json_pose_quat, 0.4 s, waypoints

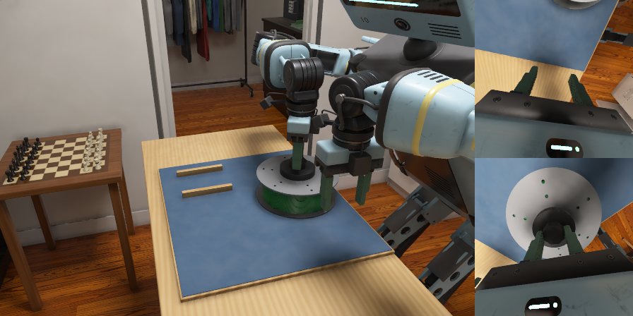R 429 3 113, 0 0 -100, -49 -87 0, 39. L 431 221 136, 1 1 -100, -100 1 -1, 62. Base. Camera 770 747 543, -22 -86 -46, -97 26 -2
{"right": {"position": [0.429, 0.003, 0.113], "rotation": [0.002, 0.968, -0.252, 0.001], "gripper": 0.039}, "left": {"position": [0.431, 0.221, 0.136], "rotation": [0.009, -0.703, 0.711, -0.001], "gripper": 0.062}, "base": [0.000, 0.000, 0.000]}

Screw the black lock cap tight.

{"right": {"position": [0.429, 0.003, 0.111], "rotation": [0.002, 0.807, -0.590, 0.001], "gripper": 0.029}}
